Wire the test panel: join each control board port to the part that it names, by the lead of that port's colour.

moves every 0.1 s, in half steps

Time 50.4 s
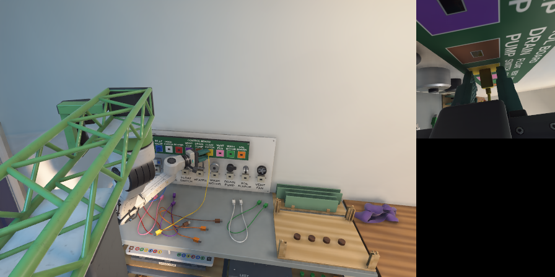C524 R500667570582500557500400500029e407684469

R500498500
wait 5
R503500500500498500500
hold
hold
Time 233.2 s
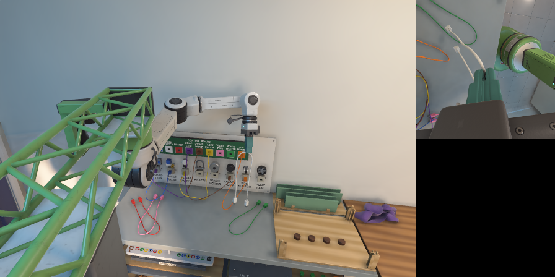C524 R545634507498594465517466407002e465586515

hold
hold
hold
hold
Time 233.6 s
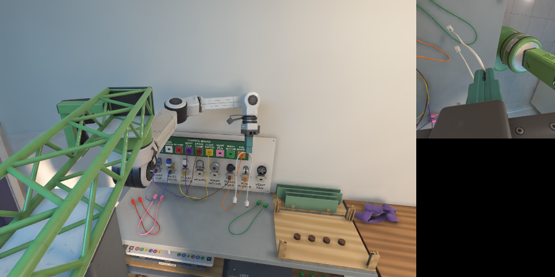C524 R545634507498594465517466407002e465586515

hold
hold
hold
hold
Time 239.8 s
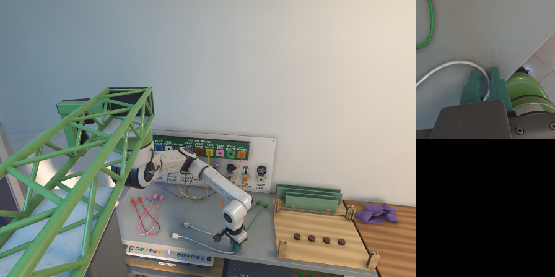C524 R531728458511598514565504424015e472642508

hold
hold
hold
R500482500500500500504
R504460504e502476510
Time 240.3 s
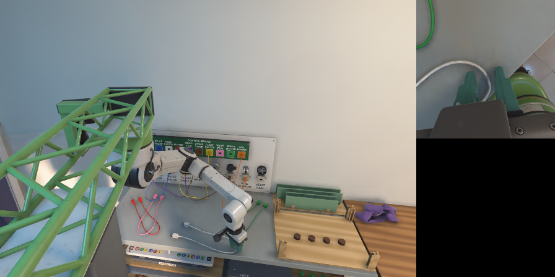C524 R531728459511598514565504424025e472642508

R521438525499500499500e498460517
R538428550497500497500e492448523
R555438576494498495500e478456523
R563456593490498493500e474468519
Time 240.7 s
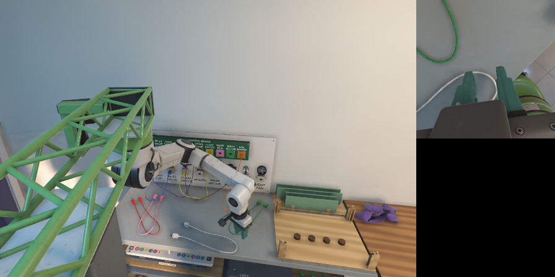C524 R537715466512598513565502424029e470633512

R567468604491500497500e486476512
R565474609497500503500e511478503
R562482609506498511500e538478492
R560488609510496515500e558478483
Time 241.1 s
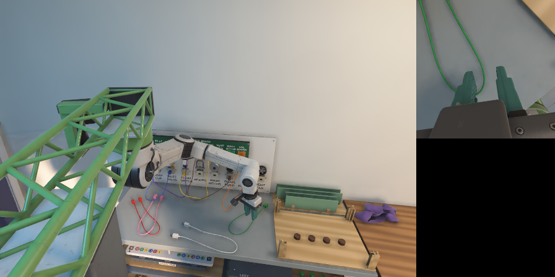C524 R553708491510599510566501425029e472628513

R557496614516492509500e555486480
R554502620518488501500e542492482
R550512622517484485500e518506490
R547518619515484473500e497516497
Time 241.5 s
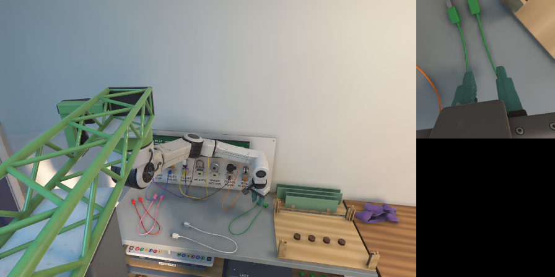C524 R564709516508597521572509431029e481626509

R536528611511486471500e491528497
R530534597505492477500e498534490
R519532567502496486500
R510522539
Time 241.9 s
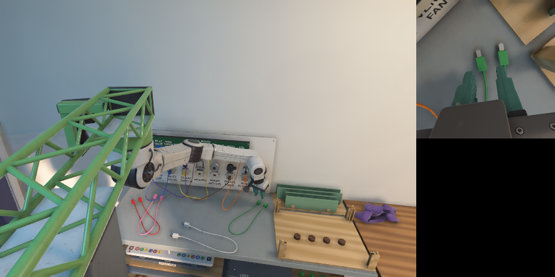C524 R571715536521594526577500436029e481632507

R505512515501500499500
R502504504
hold
hold
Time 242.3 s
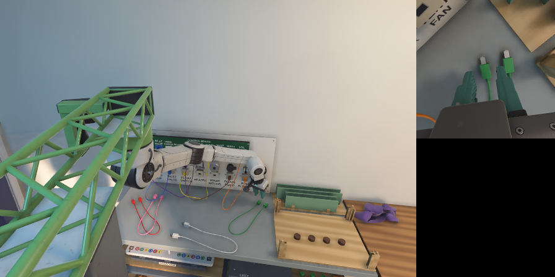C524 R571716538522594526577500436029e482633506

R500508500510498493500
R499518501519496485500
R496530502528496479500
R494536503535494475500
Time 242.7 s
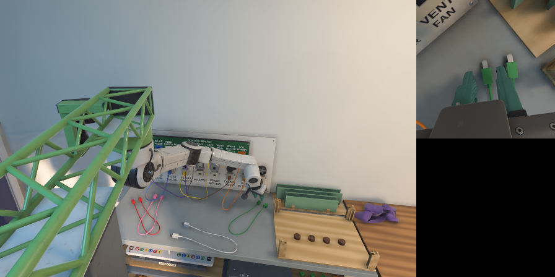C524 R571721538531586541579501438029e478635508

R497536500535494472500
R500530500532496475500
R500524500521498484500e498522493
R501516499510498493470
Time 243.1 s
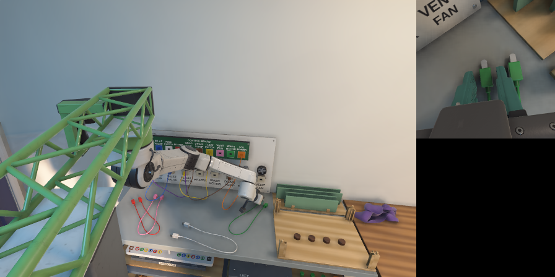C524 R571727538541572556580500440029e476640507

R501506501
R500502500500500500500
hold
hold
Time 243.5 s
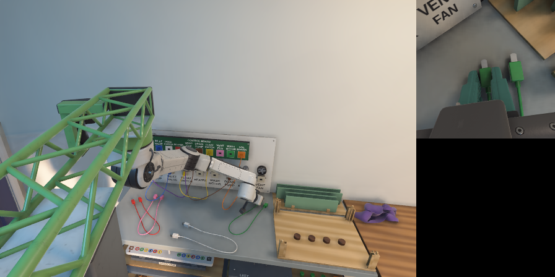C524 R571728539542570557580500441016e476641507

hold
hold
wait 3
R497488489
R492472473
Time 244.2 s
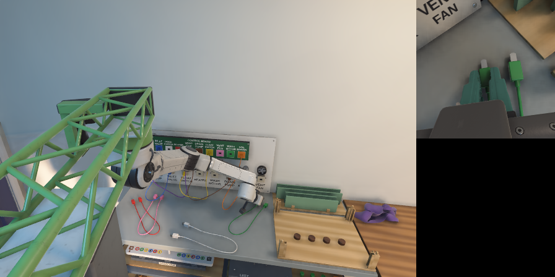C524 R570727538542571557580500441014e476640507

R482452450
R470438430e468466525
R454436415493500502500e463460528
R441440405483498503500e455464527
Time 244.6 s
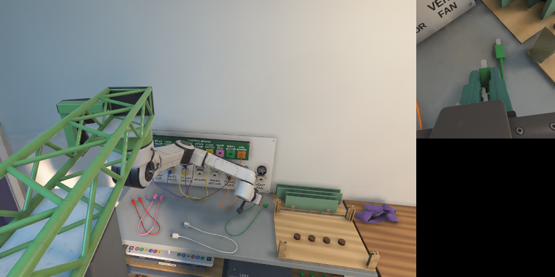C524 R564716524542572556580499440014e469634512

R431446404472498504500e440474526
R424450406465498500500e427476525
R418456415457496493500
R414460425450494486500
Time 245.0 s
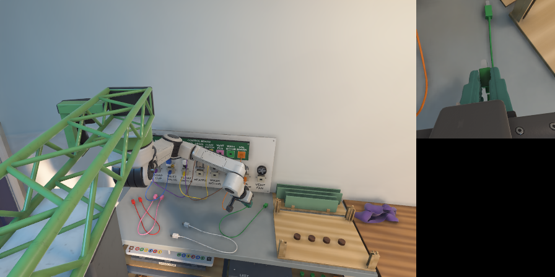C524 R549705505542582538581485444014e453629517

R413466440447492477500e349518503
R414470457447488469500e333526485
R420476477449484460500e322534464
R423480494452480457500e324534444
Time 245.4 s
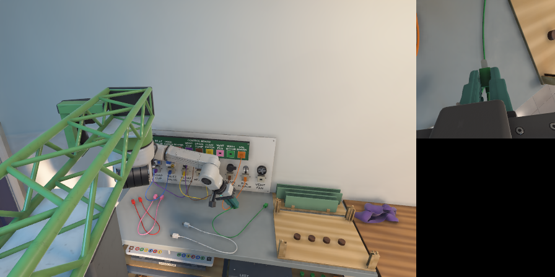C524 R533699496555582514579454459014e420635515

R430484510456478456500
R437490526463476454500
R446494540469472454500
R452498551475470457500e424490453
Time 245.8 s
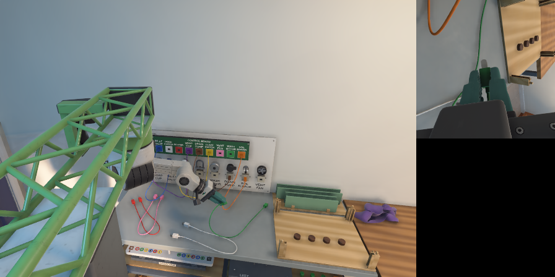C524 R517696500580560504560420494014e390640500

R459502561483468459500e451480473
R467504570492466459500
R471506583499462458500
R474508597506458459500
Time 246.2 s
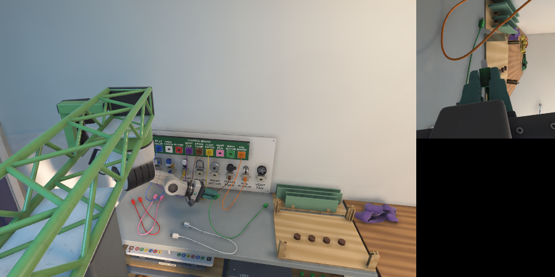C524 R509697515591535522533406512014e383638495

R482512609514454461500
R489516616520456464500
R492520622523460472500
R494522623522468480500
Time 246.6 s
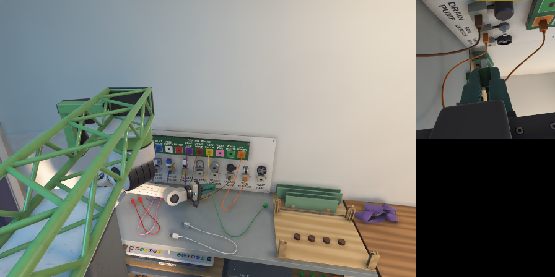C524 R506701539585507551505400506014e387658485

R498520619514480488500
R503518607
R505510579
R506504549
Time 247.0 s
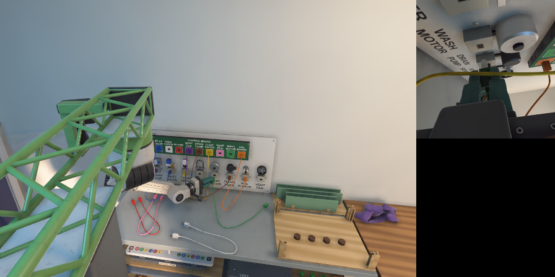C524 R506705561581500559500400500014e398659493

R505500524
hold
hold
hold
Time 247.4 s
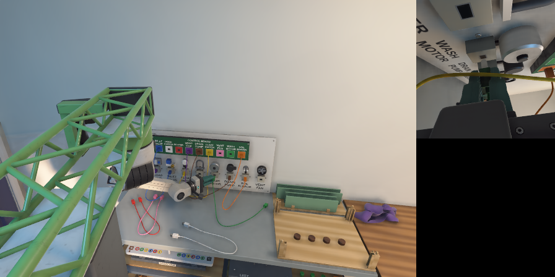C524 R507705564581500559500400500014e400658495

hold
R501500501
R503500506500498500500
R502500510
R502500510
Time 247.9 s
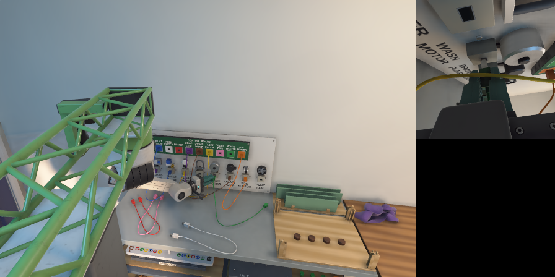C524 R507705565580500560500400500014e401658495

R502498513e509488514
R502498513
R502498513
R503498514
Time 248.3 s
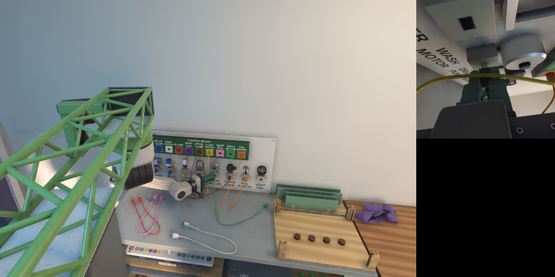C524 R507705567581500559500400500014e402657497

R503498517
R503498517
R502498521
R504498525
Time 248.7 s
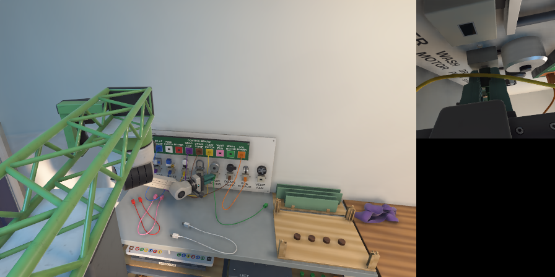C524 R507705568581500558500400500014e403656498

R504498528
R504498525
R505498530
R501502501500500500500
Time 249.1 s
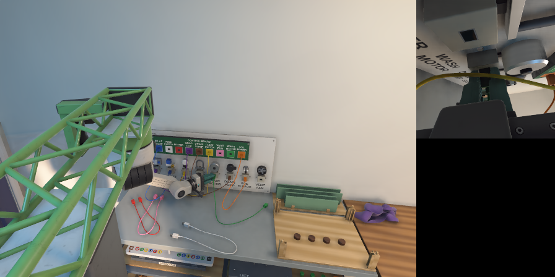C524 R508705569582500557500400500015e405655499

R500500503500496500500
R501500501
hold
hold
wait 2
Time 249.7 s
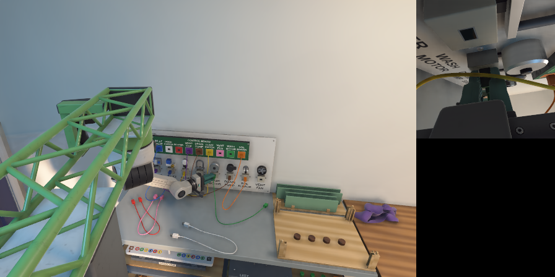C524 R508705569581500558500400500014e404656499

R500498500500496500500
R499498499
hold
R499500499500500500500
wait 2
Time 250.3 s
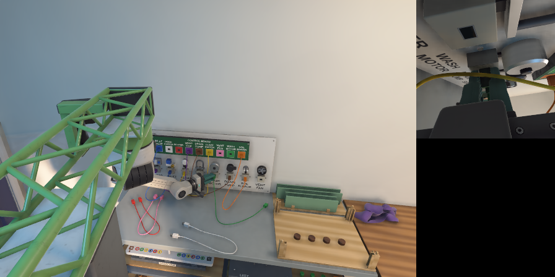C524 R508705569580500559500400500014e404656498

R500500497500500500515
hold
hold
hold
R499498499
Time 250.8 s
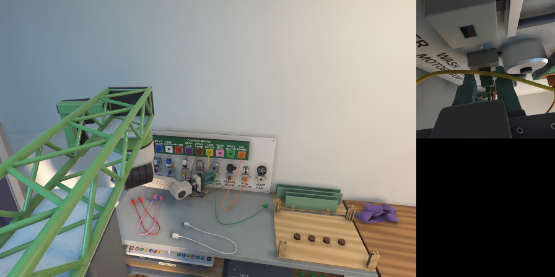C524 R507705568580500559500400500030e403657498

hold
hold
hold
R492498485
R482496464
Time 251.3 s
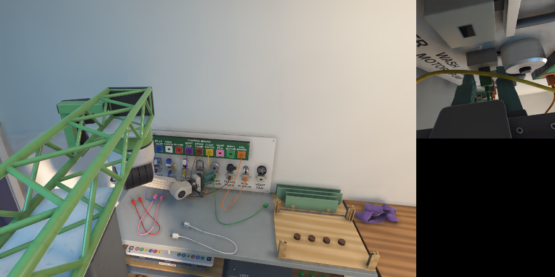C524 R507705567580500559500400500029e402657497

R470488433
R468478406e426514436
R477468387500502503500
R489462377500508503500
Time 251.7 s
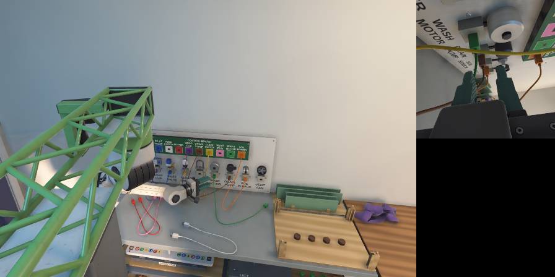C524 R501701549580501559501400500029e388660484

R499460373500522508500
R503464371502536516500
R508472375505546524500e465394552
R514480381508552529500e489376578
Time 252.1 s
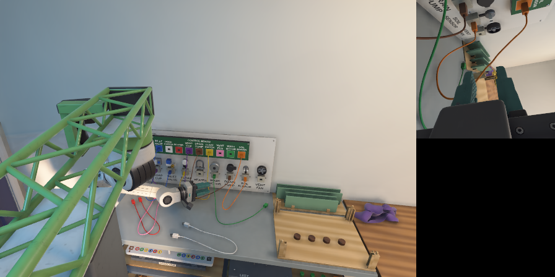C524 R501693523591509541511401498029e377649482

R522486392515554536500e515376589
R530490404522552540500e539384589
R537496420528550543500e555404582
R545500435531546543500
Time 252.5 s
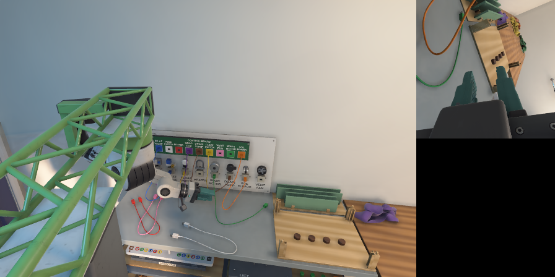C524 R507691502594532509534409475029e382627498

R550504450532540544500
R553506462534536546500
R556510473535530544500
R562512484535526544500e605496552
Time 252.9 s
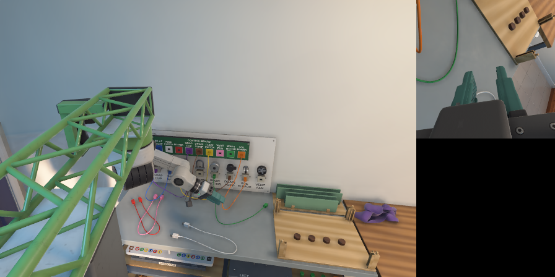C524 R518693494580560497549433444029e398622510

R569516497537522546500e640478558
R577520506538520547500e670458556
R584522516535516547500e689454539
R593524527532512544500e692454519
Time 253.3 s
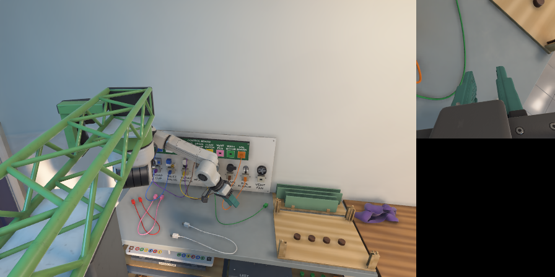C524 R534697495555583506556469423029e431615520

R599526538528508540500e681464498
R598528548522504535500
R596530558516502526500
R592534565510500518500
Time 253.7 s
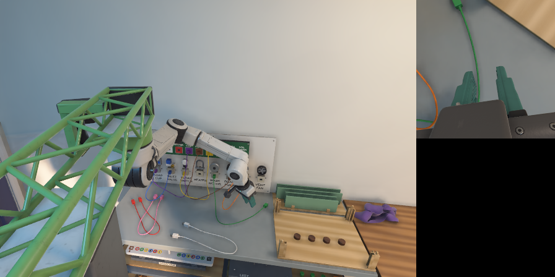C524 R555703505533593519557496418029e465612517

R586538575505498510500e578540469
R576542580500496506500e563548469
R562544580e551554469
R547542575e539554471
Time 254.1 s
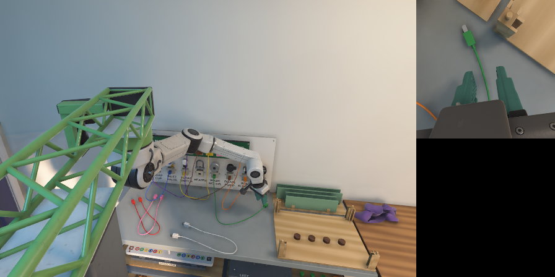C524 R570710519527594520558501419029e480622510

R528532557500500497500e523542478
R512522536
R505510518
hold
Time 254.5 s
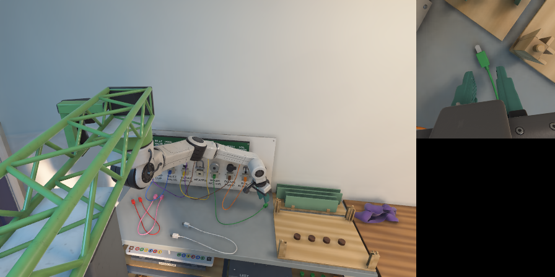C524 R575716529527594520558500419029e484628507

hold
hold
R504508507507500490504
R510518512514502480500
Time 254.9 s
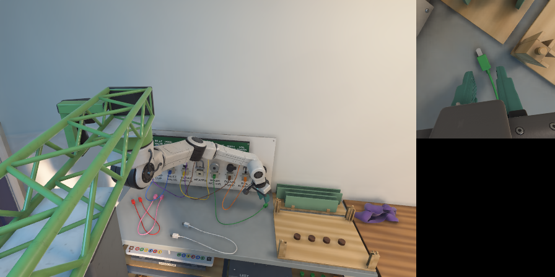C524 R576718530532592523558500418029e484629507

R512530517522504468500
R513536518526506461500
R512536511524506463500
R509530505522504468500e482528499
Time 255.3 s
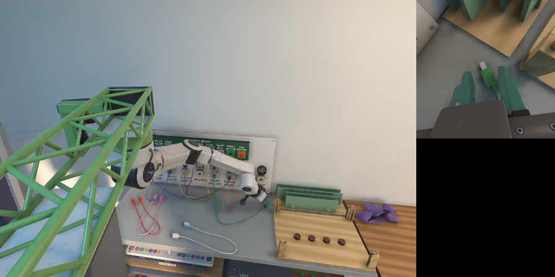C524 R579725533555576536555500416033e478633508

R504522501514504480500e489524497
R501516501505502491466
R500508503
hold
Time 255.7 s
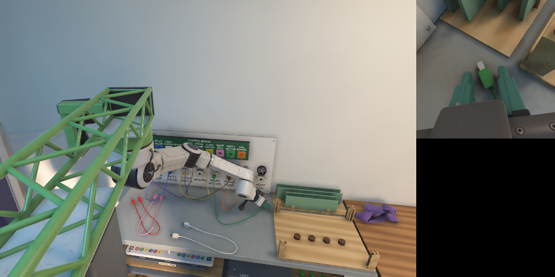C524 R579728533560571538554500416030e477637508

hold
hold
hold
hold
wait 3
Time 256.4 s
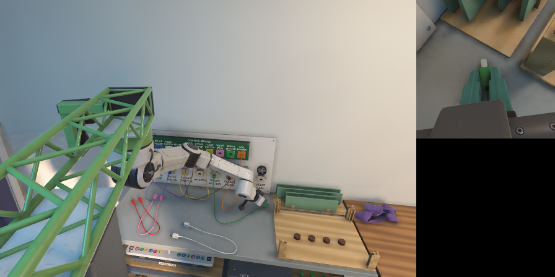C524 R579728533560571538554500416015e477637508

R498490493
R495478485
R488458469
R479442452500498500500e464474524
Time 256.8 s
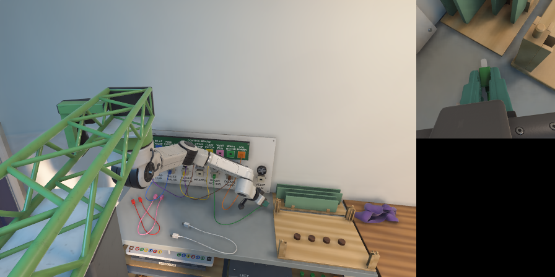C524 R577722529560571538554500416015e474635510

R463428443501492496500e447476527
R449424441504486490500e436490524
R439428445507476481500e425518515
R435430449506468470500e422544504
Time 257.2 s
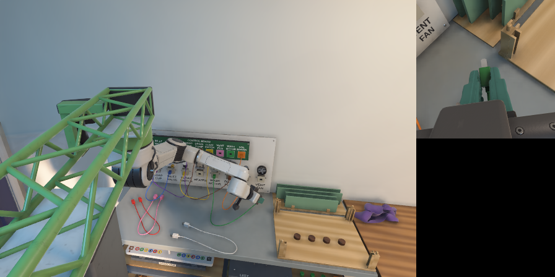C524 R566706517561563548564497423015e461633515

R434430454503468459500e415560494
R434428457499472452500e408568484
R434428462493478446500e395568478
R433430467487486441500e382564468
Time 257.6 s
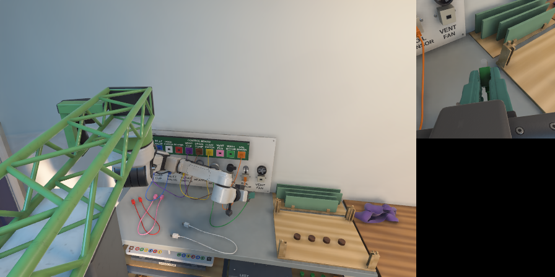C524 R554693509568545558572474435015e441646512

R433434475480494440500e369554461
R436436481474500440500e366542453
R440442493470504441500e367530446
R444446504466508443500e374522438
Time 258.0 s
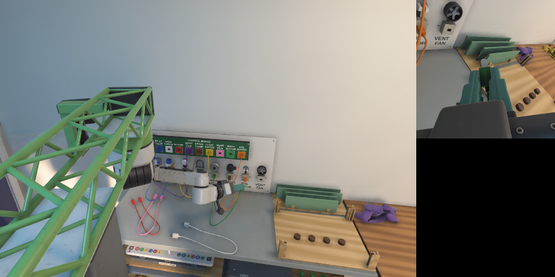C524 R539678505583520552550431447015e414655503

R445450517460508446500
R449454531456506450500
R455458554455502455500
R460464575455498457500
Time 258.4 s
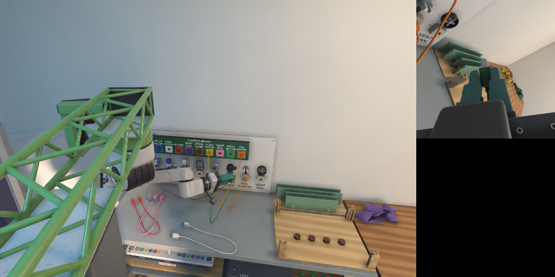C524 R529670512588506546523408469015e393659489

R469472597458490463500e479516469
R482482615464484471500e508520486
R498492625474482481500e531524502
R506502627483482486500e544516520
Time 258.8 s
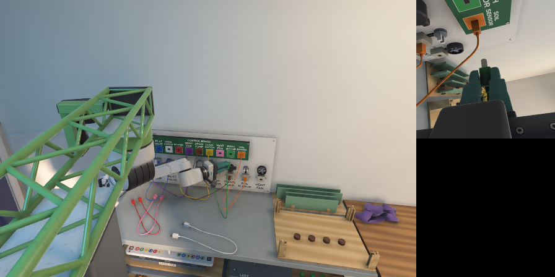C524 R525665535584500554503400495015e393663486

R515508618490488493500e546504533
R517510604e545494537
R515508575e535488530
R510504548e522488521
